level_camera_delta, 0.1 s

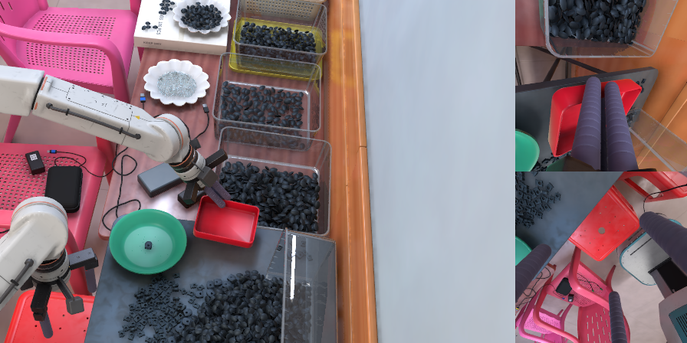R -244 1155 580, 0 100 0, -6 0 -100, 116. L 62 1262 915, 57 82 -2, 78 -53 34, 9. Camera 1327, 9 78 62, 99 -12 0

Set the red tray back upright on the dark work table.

R500500500500500500500 L500522485492494497498
